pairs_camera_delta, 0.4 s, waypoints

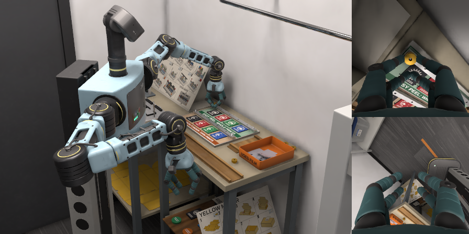R 29 219 1433, 18 90 39, -95 7 29, 30, tips 19 -23 131, 19 23 131, -19 23 131, -19 -23 131. L 202 -65 2375, 2 90 44, 95 12 -28, 18, tips 19 17 130, 19 -17 130, -19 -5 127, -19 6 127. Base. Camera 1018, -2 -90 -44

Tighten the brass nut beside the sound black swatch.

R: position x=-1 y=+0 z=+0 rotation rx=+0.2 ry=+0.0 rz=-0.1 grip=+1 thumb thumb_x=+0 thumb_y=+0 thumb_z=+0 index index_x=+0 index_y=+1 index_z=+1 middle middle_x=+0 middle_y=+0 middle_z=+0 ring ring_x=+0 ring_y=-1 ring_z=-1 | L: position x=-12 y=-8 z=+12 rotation rx=-2.0 ry=+53.3 rz=+30.2 grip=-15 thumb thumb_x=+0 thumb_y=-15 thumb_z=-6 index index_x=+0 index_y=+22 index_z=-10 middle middle_x=+0 middle_y=+11 middle_z=-7 ring ring_x=+0 ring_y=-12 ring_z=-7 | base forward=+0 left=+0 turn_left=+0.0
